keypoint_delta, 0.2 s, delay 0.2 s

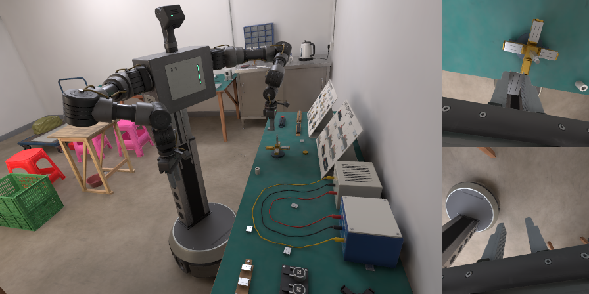R -258 563 830, 0 100 0, -23 0 -97, 33. L 218 617 1349, 1 100 1, -32 1 -95, 21. Base. Camera 780, -6 46 88, 99 13 0

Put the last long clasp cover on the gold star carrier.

R500500500 L482567472505499519491500480 B500500500
